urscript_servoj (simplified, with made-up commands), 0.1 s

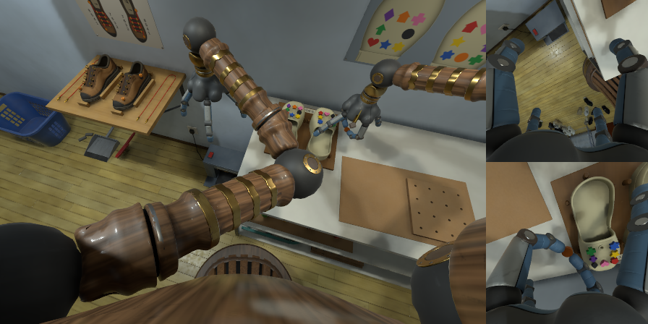R joints 59 91 -116 96 88 -64 25, 671 -416 133, 0 0 -100, 98 22 0, 19, tips 0 -19 163, 137 0 165, 0 20 163, -137 0 165. L joints -63 67 80 110 -70 -107 48, 634 127 258, 0 0 -100, 0 -100 0, 195, tips 0 110 179, 110 0 179, 0 -110 179, -110 0 179. Torso joints 429. Base. Camera 103 -2 856, 48 2 -88, 4 -100 0
right: servoj([1.0233, 1.5965, -2.0228, 1.6742, 1.5419, -1.1176, 0.4343])
right: rq_move(231)
right: set_thumb([0.000, -0.019, 0.163])
right: set_index([0.137, 0.000, 0.165])
right: set_middle([0.000, 0.020, 0.163])
right: set_ring([-0.137, 0.000, 0.165])
left: servoj([-1.0944, 1.1615, 1.3887, 1.9179, -1.2262, -1.8662, 0.8366])
left: rq_move(0)
left: set_thumb([0.000, 0.110, 0.179])
left: set_index([0.110, 0.000, 0.179])
left: set_middle([0.000, -0.110, 0.179])
left: set_ring([-0.110, 0.000, 0.179])
set_torso([0.429])
set_base([0.000, 0.000, 0.0000])

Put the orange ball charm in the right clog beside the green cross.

right: servoj([0.9245, 1.5723, -2.0057, 1.5907, 1.5518, -1.1286, 0.5494])
right: rq_move(234)
right: set_thumb([0.000, -0.018, 0.162])
right: set_index([0.137, 0.000, 0.164])
right: set_middle([0.000, 0.018, 0.162])
left: servoj([-1.0967, 1.1570, 1.3950, 1.9169, -1.2200, -1.8622, 0.8392])
set_torso([0.433])
set_base([0.000, 0.000, -0.0003])
